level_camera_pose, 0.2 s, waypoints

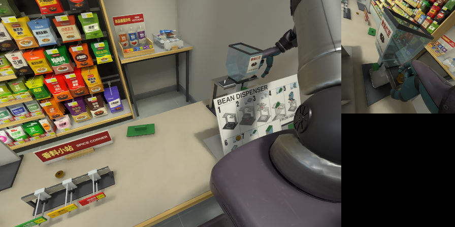R 413 382 752, -12 99 -10, -92 -7 39, 35, tips 15 17 124, 15 91 125, 7 43 74, -10 40 66, -22 39 59. Base. Camera 1419, -4 63 77, 100 6 0
R603596438488599490408493539035t500500500i500500500m500500500r500500500l500500500 B500500500

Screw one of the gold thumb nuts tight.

R600595442491599489408495539028t500497500i500499500m500500499r500500499l501500500
